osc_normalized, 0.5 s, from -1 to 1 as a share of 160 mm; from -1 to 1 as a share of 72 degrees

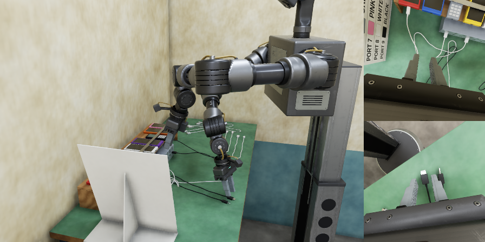R 314 132 37, -25 16 -95, 55 83 0, 30. L 568 159 262, 30 -8 -95, -25 -97 0, 24. Base. Camera 485 1240 732, 3 -94 -33, -100 -3 0

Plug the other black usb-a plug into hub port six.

[-0.003, -0.002, -0.106, -0.004, -0.004, -0.006, 0.46, 0.000, 0.000, 0.000, 0.000, 0.000, 0.000, 0.57, 0.000, 0.000, 0.000]
